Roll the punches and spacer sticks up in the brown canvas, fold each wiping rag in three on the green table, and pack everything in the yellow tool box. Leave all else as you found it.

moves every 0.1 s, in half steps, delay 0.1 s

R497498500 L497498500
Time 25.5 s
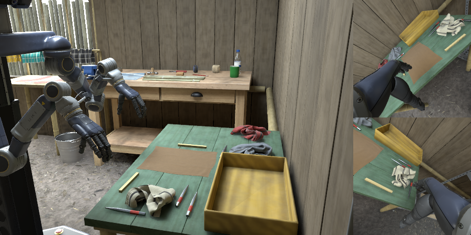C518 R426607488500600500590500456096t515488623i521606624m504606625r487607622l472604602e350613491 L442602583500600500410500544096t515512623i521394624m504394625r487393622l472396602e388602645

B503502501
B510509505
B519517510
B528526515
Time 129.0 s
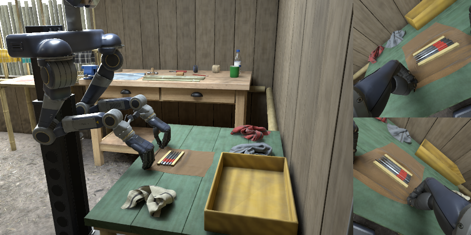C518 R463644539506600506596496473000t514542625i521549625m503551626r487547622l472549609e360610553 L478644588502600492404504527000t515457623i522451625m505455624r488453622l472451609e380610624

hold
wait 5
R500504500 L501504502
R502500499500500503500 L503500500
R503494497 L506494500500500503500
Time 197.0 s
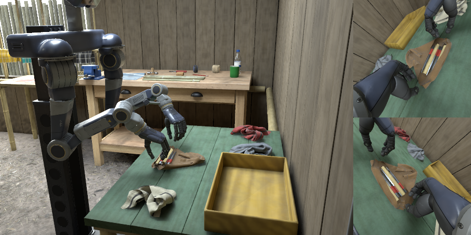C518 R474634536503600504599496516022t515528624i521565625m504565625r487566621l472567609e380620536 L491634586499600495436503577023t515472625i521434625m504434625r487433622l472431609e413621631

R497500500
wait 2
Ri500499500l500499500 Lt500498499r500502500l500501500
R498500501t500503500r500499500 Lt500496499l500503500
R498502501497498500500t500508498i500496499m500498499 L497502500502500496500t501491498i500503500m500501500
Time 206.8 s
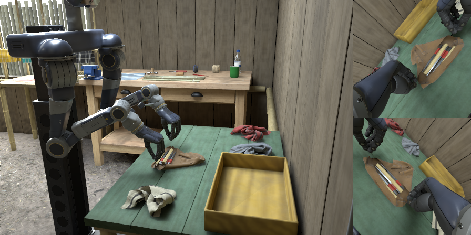C518 R473633534504600500600496505000t515543623i522552626m504550625r488551622l473553609e377619540 L488633586505600501419504558000t514457624i522448626m504450625r487449622l472447609e406620633

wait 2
Rt500498500i500502500m500504501r499504500l499504500 Lt500502500i500498500m500497500r500497500l500496500
R498500501498500501500t500489500i500511501m500508500r499510500l500507500 L499500498503502500500t500509501i501492501m500493500r500492500l501494500
R500502503498498504500t500485500i501514500m500513501r500509500l499512500 L500502497505504503500t500513501i501490500m500488500r501493499l500489500
R501504504498494510500i499513500m500512500r500508500l500510500 L502504496508506506500i499491500m500490500r500492500
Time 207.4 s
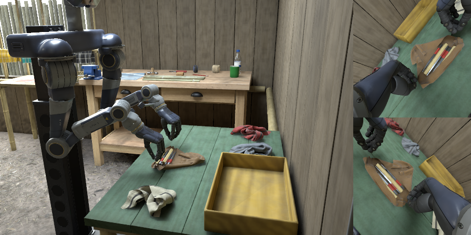C518 R472633534503600500600497505000t515540623i522555626m504553625r487555622l472557609e378619539 L488633586505600501419503559000t514459623i522445626m504448625r487446622l472444609e406620633

R502506506498490513500i499506499r500507500l500508500 L502506493511506506500r500494500l500494500
R502506506496490514500t500498501i499501500r500505500 L503508492514508507500
R501506507495490515500i500499500 L504508489514510507500t501500500
R501508507495490515500i500499500 L503506492512510508500l500499500
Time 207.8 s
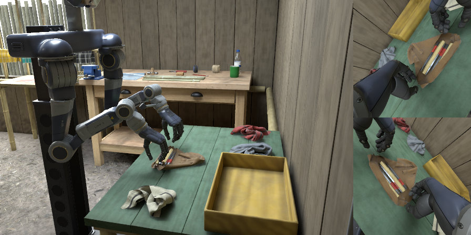C518 R473634535495600498599506510023t515528624i521567626m504565625r487565622l472567609e384621530 L489635584500600509422494563018t514470624i521437626m504438625r487437622l472435609e413621632

R501510507496488514500 L503508492512508508500i500501500
R501508507498490513500 L503508492512508508500t500499500
R501510507498492510500 L502508493511508506500
R500512506498494507500 L502510496508506503500
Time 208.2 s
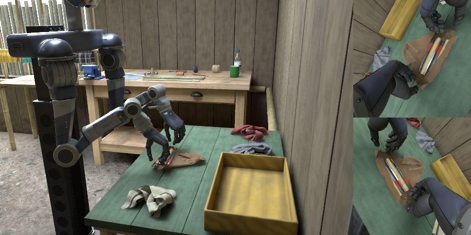C518 R473637537483598493597518518022t515528624i521565626m504565625r487566622l472568609e392620519 L490637583495598520428482567017t515469624i521437626m504438625r487437622l472435609e423621630

R498514501498498504500 L500514497
R498516501 L499516498501502502500
R498516501500500500500 L497518500
R497516500 L498516501
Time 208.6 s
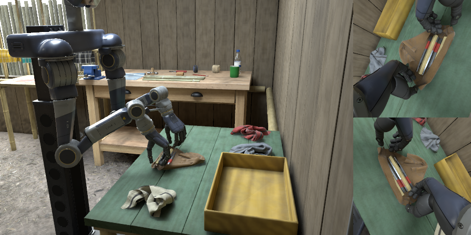C518 R473640537481598492596521520022t515528624i521565626m504565625r487566622l472568609e392620520 L490639582494597523430479568016t515469624i521437626m504438625r487437622l472434609e423621630

R499514498 L498514501
R498510501 L498512501
R498506501
L500502500
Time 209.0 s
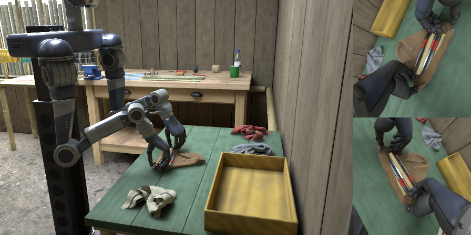C518 R473643537481598492596521520022t515528624i521565626m504565625r487566622l472568609e391621522 L490643582493597523430479568016t515469624i521437626m504438625r487437622l472434609e421621630

hold
hold
hold
hold
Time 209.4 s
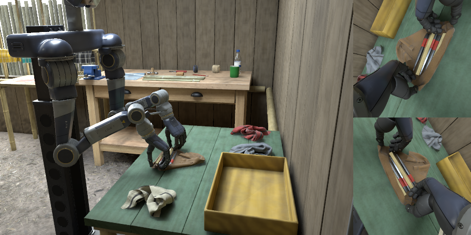C518 R473643537481598492596521520022t515528624i521565626m504565625r487566622l472568609e390621522 L490643582493597523430479568016t515469624i521437626m504438625r487437622l472434609e421621630

hold
hold
Rt500506500i500494500m500495500r500495500l500495500 Lt500496500i500506500m500505500r500505500l500505500
hold
Ri500494500m500495500r500495500l500494500 Lt500496500i500507499r500505500l500506500
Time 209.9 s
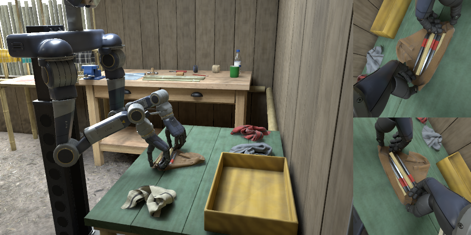C518 R473643537481598492596521520017t515531625i521563626m504563625r487563622l472566609e390621522 L490643582493597523430479568012t515467624i521440626m504440625r487439622l472437609e421621630

Rt500505500i500493500m500495500r500495500l500494500 Lt500496500i500507499m500505500r500505500l500506500
Rt500505500i500494500m500495500r500495500l500494500 Lt500496500m500505500r500505500l500506500
Rt500505500i500493499m500495500r500495500l500494500 Lt500496500i500504500m500505500r500505500l500506500
Rt500505500i500493499m500495500r500495500l501494500 Lt500496500i500504500m500505500r500506500l501506500
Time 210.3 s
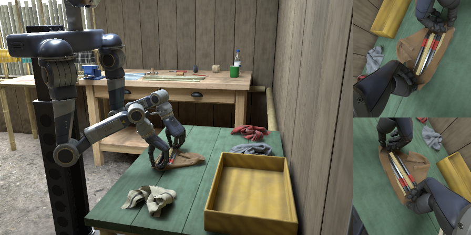C518 R473643537481598492596521520002t515537625i521554626m504556625r487556622l472557609e390621522 L490643582493597523430479568000t515462624i521448625m504447625r487446622l472445609e421621630

Rt500505500i500494499m500495500r500495500l501494500 Lt500496500i500504500m500505500r500506500l501506500
Rt500506500i499494499m500495500r500495500l500494500 Lt500495500i500505499m500505500r500505500
Rt501508499m500495500r500495500 Lt500494500m501504500
Rt501508499m500495500r500495500 Lt500493500
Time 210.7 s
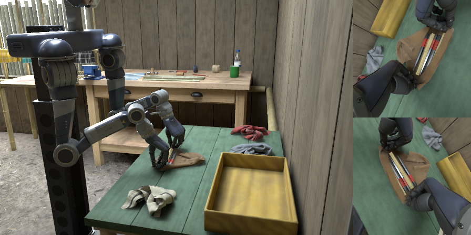C518 R473643537481598492596521520000t514539626i522552626m504551625r487551622l472551610e390621522 L490643582493597523430479568000t515460625i522450625m503452626r487452622l473451610e421621630

Rt502513496i499492498m501498499 Li499503499
Rt503523491i499487495m501496497 Lt501487495i499508497m500504498
Rt504533486i498481492m501492496 Lt502476490i498513494m500507496
Lt504469486i497517492m501509495
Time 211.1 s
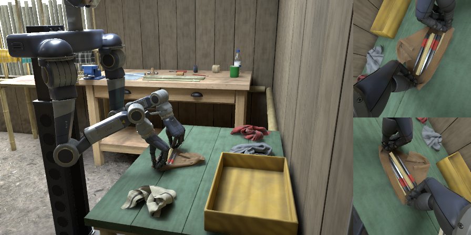C518 R473643537481598492596521520000t514542625i523553626m504548625r487547622l472549609e390621522 L490643582493597523430479568000t514458626i522450625m504452626r487453622l473451609e421621630

Lt504471487
Li497516493
hold
hold
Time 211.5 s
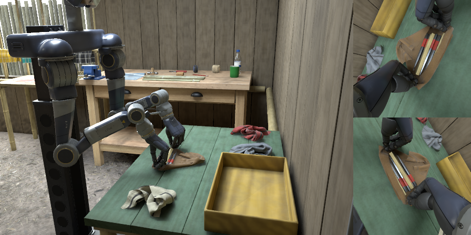C518 R473643537481598492596521520000t513544625i521553626m504548626r487547622l472549609e390621522 L490643582493597523430479568000t515455625i522449626m506452626r487453622l473451609e421621630

Lt503473488
hold
hold
hold
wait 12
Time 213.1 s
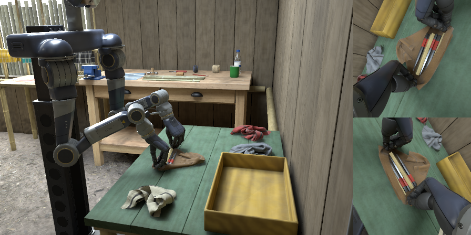C518 R473643537481598492596521520000t513544625i521553626m504548626r487547622l472549609e390621522 L490643582493597523430479568000t515456625i521449626m506452626r487453622l473451609e421621630

hold
hold
hold
hold
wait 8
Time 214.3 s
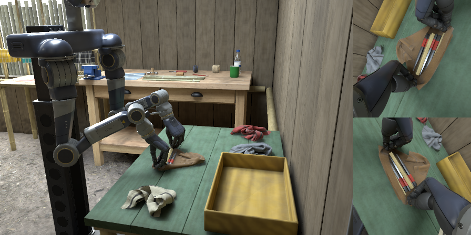C518 R473643537481598492596521520000t513544625i521553626m504548626r487547622l472549609e390621522 L490643582493597523430479568000t515456625i521449626m506452626r487453622l473451609e421621630

hold
hold
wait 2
L496500501
R500500500
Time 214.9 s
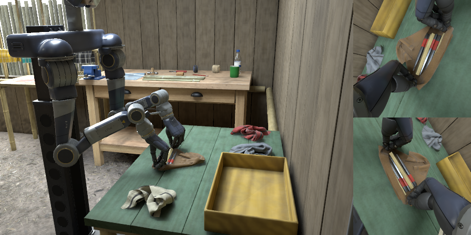C518 R473643537481598492596521520000t513544625i521553626m504548626r487547622l472549609e390621522 L490643582493597523430479568000t515456625i521449626m506452626r487453622l473451609e421621630

R500502500 L497500503
hold
R497500500
L497500500
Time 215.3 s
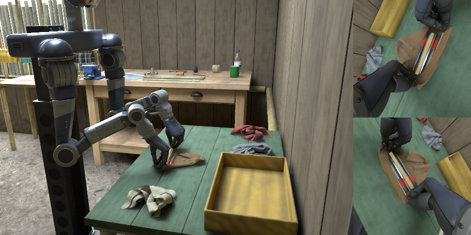C518 R473643537481598492596521520000t513544625i521553626m504548626r487547622l472549609e390621522 L490643582494597523430479568000t515456625i521449626m506452626r487453622l473451609e420621631

hold
hold
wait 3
L498498501
R497496500 L497496503499498498500
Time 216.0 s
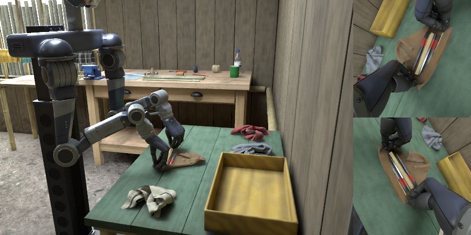C518 R473643537481598492596521520000t513544625i521553626m504548626r487547622l472549609e390621522 L490643582493597523430479568000t515456625i521449626m506452626r487453622l473451609e420621631

R496492498502504496500 L497490503496496498500
R497486497503506495500 L495486504493494498500
R496480495503508492500 L492482507492492497500
R496478495504510489500 L492478507489492496500
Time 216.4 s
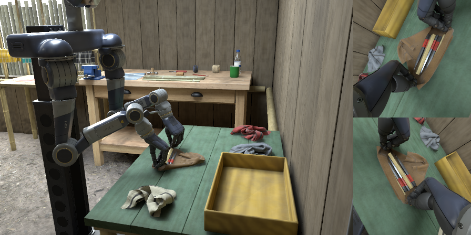C518 R473642537483598494597518518000t513544625i521553626m504548626r487547622l472549609e389621524 L489642583494598520428482567000t515456625i521449626m506452626r487453622l473451609e419621631

R495478497505510490500 L492476507488490495500
R495478494503510492500 L494478508489490496500
R495480494503510492500 L495480507490492498500t500500499i501502499m497499499r500498500l500499500
R495484497503508492500 L495484504492494497500t500502499i501499500m497496500r500496500l500496500
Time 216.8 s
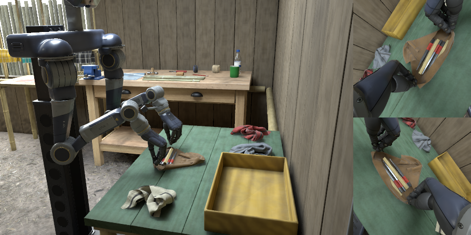C518 R472637536490599498599510510000t513544625i521553626m504548626r487547622l472549609e385621529 L488637584496599511423490562000t515456625i521449626m506452626r487453622l473451609e414621632

R497488497 L496490501495496497500r500497500
Lt500500499
R500498500 Lt501497499m500499500
Lm500501499
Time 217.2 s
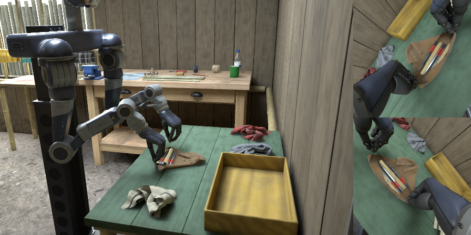C518 R472635535493600499599507508000t513544625i521553626m504548626r487547622l472549609e384621530 L488635584497600507421493561000t513460625i521451625m503449626r487449622l473448609e413621632

L498498501i500498500
hold
Lt501496499
hold
Lm501501500
hold
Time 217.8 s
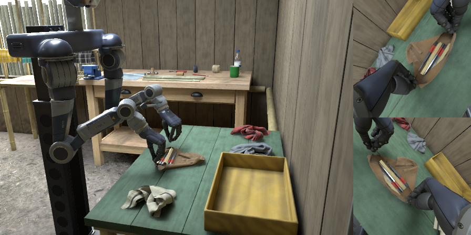C518 R472635535493600499599507508000t513544625i521553626m504548626r487547622l472549609e384621530 L488635584497600507421493561000t513459624i521451625m504449625r487449622l473447609e413621632

hold
Li501498500
hold
Lt502497499
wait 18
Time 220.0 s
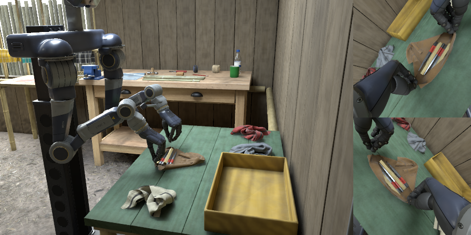C518 R472635535493600499599507508000t513544625i521553626m504548626r487547622l472549609e384621530 L488635584497600507421493561000t513460624i522452625m504449626r487449622l473447609e413621632

hold
hold
hold
hold
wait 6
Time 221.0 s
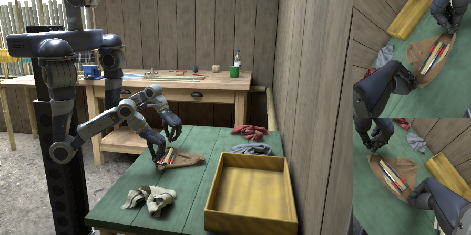C518 R472635535493600499599507508000t513544625i521553626m504548626r487547622l472549609e384621530 L488635584497600507421493561000t513460624i522452625m504449626r487449622l473447609e413621632

hold
hold
hold
hold
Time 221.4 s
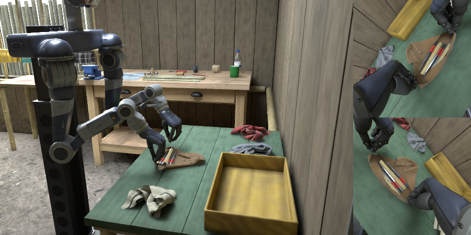C518 R472635535493600499599507508000t513544625i521553626m504548626r487547622l472549609e384621530 L488635584497600507421493561000t513460624i522452625m504449626r487449622l473447609e413621632

hold
hold
hold
hold
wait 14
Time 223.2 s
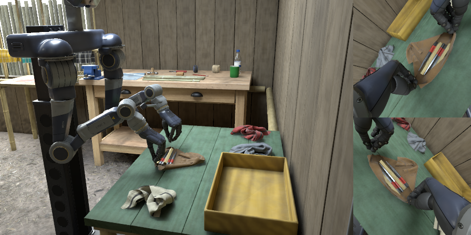C518 R472635535493600499599507508000t513544625i521553626m504548626r487547622l472549609e384621530 L488635584497600507421493561000t513460624i522452625m504449626r487449622l473447609e413621632

hold
hold
hold
hold
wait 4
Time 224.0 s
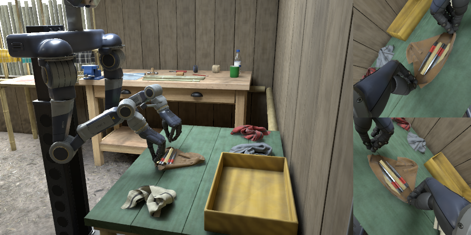C518 R472635535493600499599507508000t513544625i521553626m504548626r487547622l472549609e384621530 L488635584497600507421493561000t513460624i522452625m504449626r487449622l473447609e413621632

hold
hold
hold
hold
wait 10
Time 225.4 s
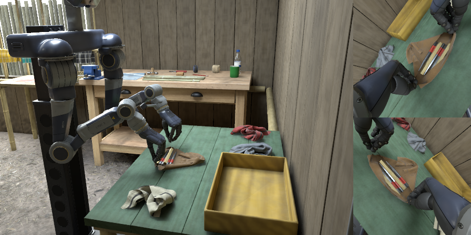C518 R472635535493600499599507508000t513544625i521553626m504548626r487547622l472549609e384621530 L488635584497600507421493561000t513460624i522452625m504449626r487449622l473447609e413621632

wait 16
Li501496501
Lt501500499i501491502m500498500r500497500l499497500
L497500500500498500500t501510500i501485502m500492500r500492500l498488501
L497500500497496500500t501521500i501478502m500481502r500482500l499480501
L497502500496496498500t500522500i500478499m500479500r500478500l501480500
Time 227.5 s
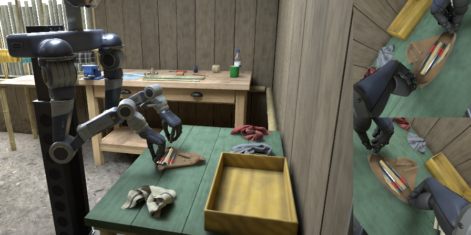C518 R472635535493600499599507508000t513544625i521553626m504548626r487547622l472549609e384621530 L488635584497600507420493560006t514464624i522442627m504444626r487444622l471440610e413621632

L496502501497494497500t500515500i499485499m500486499r500484500
L496504501497494497500i499493499m500492499r500491500l501493499
L497504500497494497500t501502500i499498499
R497498500 L496504501497492497500t501500500m500498500
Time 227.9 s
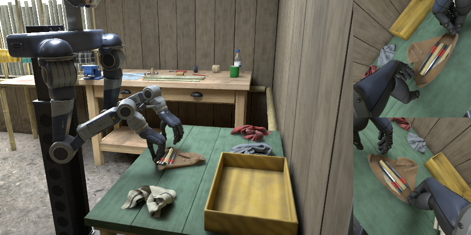C518 R472635535493600499599507508000t513544625i521553626m504548626r487547622l472549609e384621530 L487636584498600504418496557043t514483624i522424626m504426625r487425622l472423610e410620632

L496504501496492495500
L496504501495492497500t501499500i500501500
L496504501496492498500
L497504500497492497500
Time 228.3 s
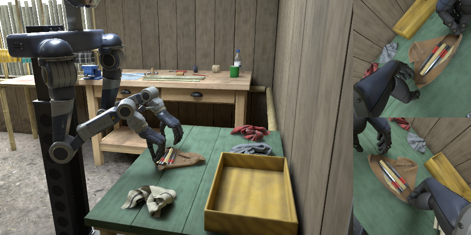C518 R472635535493600499599507508000t513544625i521553626m504548626r487547622l472549609e384621530 L487637584500600501414500551042t515482624i521425625m504425625r487424622l472422610e405620633

R497500503 L497504500496494495500
L497504500496494495500
R496498501 L496508501497494497500
R496498501 L496512501
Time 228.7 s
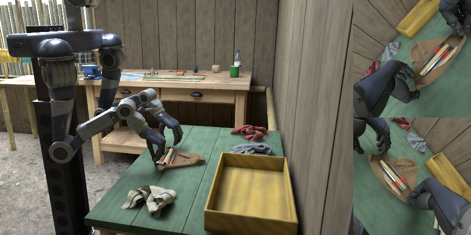C518 R472635536493600499599507508000t513544625i521553626m504548626r487547622l472549609e384621531 L487638584503600499412503547042t515482624i521425625m504425625r487424622l472422610e402619634

R496500501 L498514501500498500500
R496500501 L498516501
R493500501 L497516500
R491502502 L496514501
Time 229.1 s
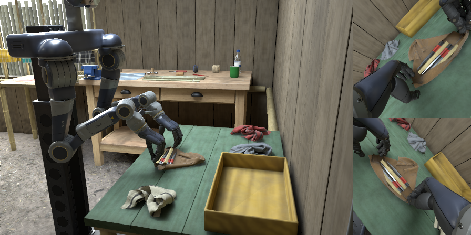C518 R471635536493600499599507508000t513544625i521553626m504548626r487547622l472549609e383620531 L486641584503600499411503546042t515482624i521425625m504425625r487424622l472422610e400618635

R490504504 L490510504500502500500
R489504502 L483506504
R487506503 L478502506499504498500
R489506502 L478500506
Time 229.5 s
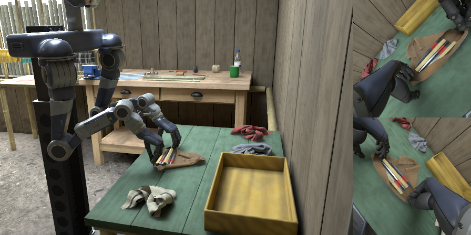C518 R469636536493600499599507508000t513544625i521553626m504548626r487547622l472549609e379620536 L483644585503600498412504548042t515482624i521425626m504425625r487424622l472422610e395617636

R490506504500500497500 L477498507500502500500
R490506504 L477498507500504500500e475490498
R487508503500500494500e471486546 L477498507500504500500
R487508503501500492500 L477500507
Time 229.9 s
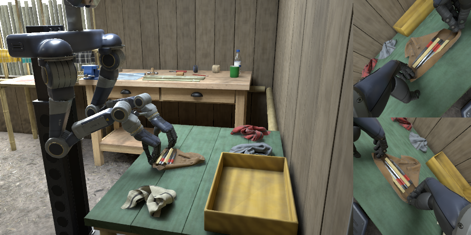C518 R467637537494600499600506508000t513544625i521553626m504548626r487547622l472549609e377619540 L479643586503600498413504550042t515482624i521425625m504425625r487424622l472422610e391615636

R489508502501502492500 L477500507500504500500
R490508504501500492500 L477498507
R491508502501500492500 L481500506500502500500
R493506501499500493500 L483500504500502500500
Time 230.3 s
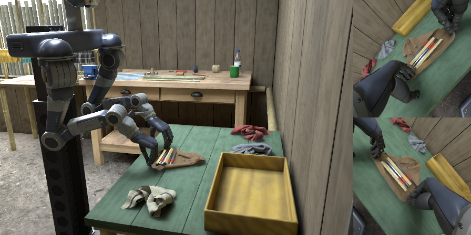C518 R465640537501600500600499508000t513544625i521553626m504548626r487547622l472549609e370615549 L475643588503600498414504551042t515482624i521425625m504425625r487424622l472422610e385613637

R494504500
R496502501502500499500 L496500501
hold
hold
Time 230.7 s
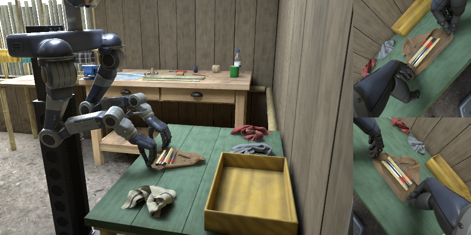C518 R465640537503600500600497508000t513544625i521553626m504548626r487547622l472549609e367613553 L473643588503600498415504552042t515482624i521425626m504425625r487424622l472422610e383611638

L497500500
hold
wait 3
L496500501
L491500502500502500500
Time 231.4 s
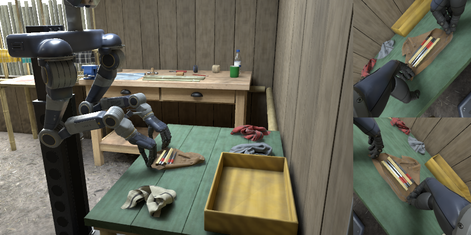C518 R465640537503600501600497508000t513544625i521553626m504548626r487547622l472549609e367613553 L473643588503600498415504552042t515482624i521425626m504425625r487424622l472422610e383611638

L487500506500504500500
L482500507500504500500
L480500507500506500500
L480500507500506500500
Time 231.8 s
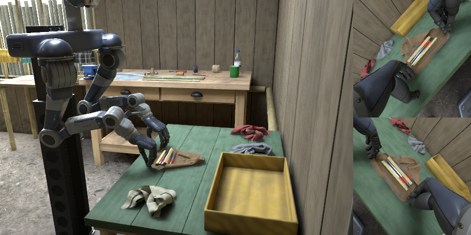C518 R465640537503600501600497508000t513544625i521553626m504548626r487547622l472549609e367613553 L470644589503600498416504554042t515482624i521425626m504425625r487424622l472422610e379609639

L480500507500504500500
L480500507500504500500
L484500506500504500500
L490500504
